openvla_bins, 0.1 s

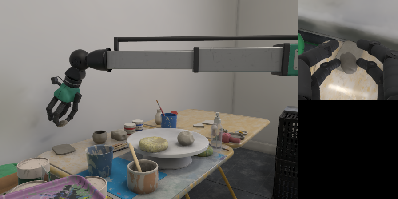R -341 73 917, -42 85 32, 40 -14 90, 27, tips 18 -22 147, 18 21 146, -18 22 146, -18 -22 147. Camera 337, 0 -99 -16

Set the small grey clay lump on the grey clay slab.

128 137 129 127 128 126 56 128 128 128 128 128 128 128 128 128 128 128 128
